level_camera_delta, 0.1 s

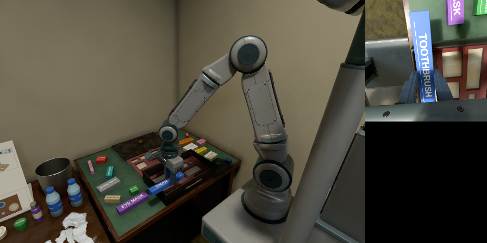R -42 534 607, 0 100 0, -64 0 77, 25. Base. Camera 638, 1 41 91, 100 -2 0

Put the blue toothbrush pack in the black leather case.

R533501535500500500492 B500500500
